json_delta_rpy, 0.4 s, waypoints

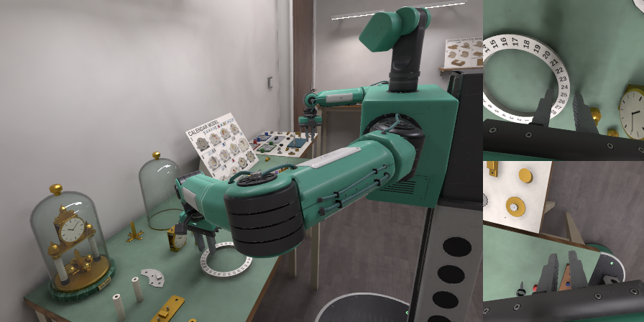R 427 -522 956, 0 0 -100, -91 -42 0, 16. L 524 372 874, -1 -12 -99, 100 -7 0, 29. Base. Camera 108 936 1383, 42 -84 -34, -90 -43 -7

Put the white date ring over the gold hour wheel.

{"right": {"position": {"x": -0.1, "y": 0.0, "z": 0.0}}, "left": {"position": {"x": 0.1, "y": 0.4, "z": -6.5}, "rotation": {"roll": 0.0, "pitch": -0.1, "yaw": 0.0}}, "base": {"forward": 0.1, "left": 0.1, "turn_left": 0.0}}
